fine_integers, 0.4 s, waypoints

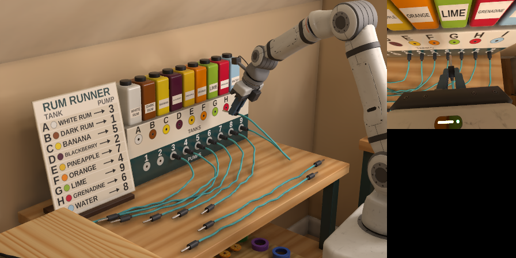R 659 -165 182, 49 -1 -87, -4 -100 -1, 15. Base. Camera -349 1429 799, 56 -76 -34, -80 -59 -1
65913,-16456,18172,-30329,609,-7982,1454,0,0,0

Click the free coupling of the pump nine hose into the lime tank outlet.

69022,-17560,16402,-30594,1643,-8019,18,6,1,0
